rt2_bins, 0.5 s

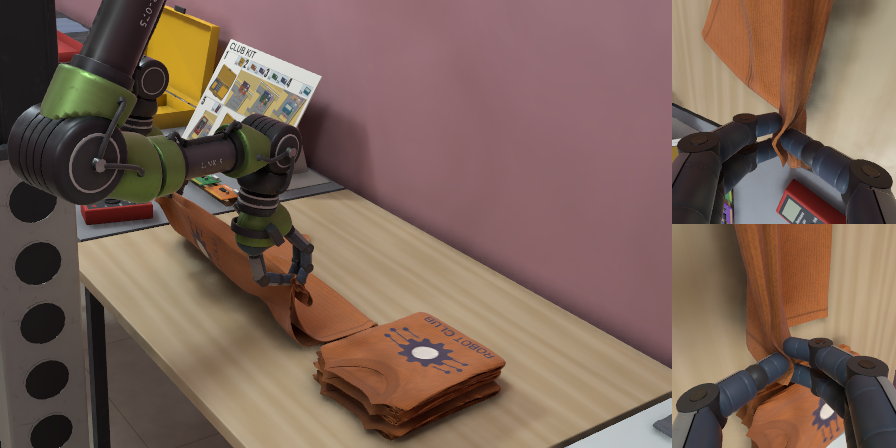R 253 -185 129, 51 0 -86, 86 0 51, 0, tips 0 -5 140, 12 8 144, -12 8 144. L 252 240 128, 51 0 -86, -86 0 -51, 0, tips 0 6 141, 12 -10 145, -12 -9 145. Base. Camera -462 -1243 770, 55 74 -39, 81 -58 6

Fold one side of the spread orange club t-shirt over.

0 99 128 98 127 152 128 255 128 128 128 128 128 128 128 128 128 99 128 98 128 150 128 255 128 128 128 128 128 128 128 128 128 128 128 128
